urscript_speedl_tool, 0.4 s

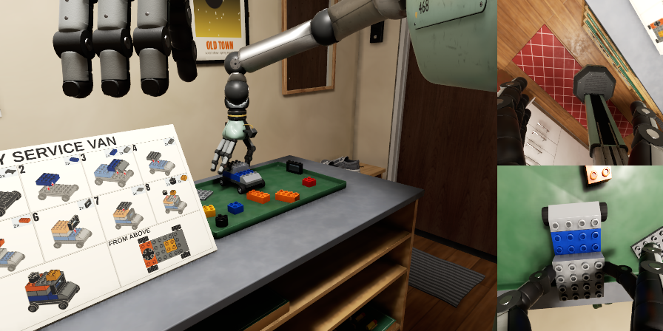R -46 319 1055, -3 100 -2, -77 -3 -63, 56, tips 0 -39 144, 23 84 143, 0 35 146, -23 79 145. L -69 1 273, 0 100 0, 10 0 99, 126, tips 0 76 145, 23 -74 147, 0 -74 147, -23 -74 147. Base. Camera 397, -1 29 96, 100 4 0

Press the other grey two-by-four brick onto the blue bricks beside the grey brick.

speedl(in_tool([0.000, 0.000, -0.005, 0.00, 0.00, 0.00]), a=5) # right
rq_move(171) # right
set_thumb([0.000, 0.000, 0.000]) # right
set_index([0.000, 0.000, 0.000]) # right
set_middle([0.000, 0.000, 0.000]) # right
set_ring([0.000, 0.000, 0.000]) # right
speedl(in_tool([0.001, 0.000, 0.000, 0.00, 0.00, 0.00]), a=5) # left
rq_move(0) # left
set_thumb([0.000, 0.000, 0.000]) # left
set_index([0.000, 0.000, 0.000]) # left
set_middle([0.000, 0.000, 0.000]) # left
set_ring([0.000, 0.000, 0.000]) # left
set_base([0.000, 0.000, 0.000])
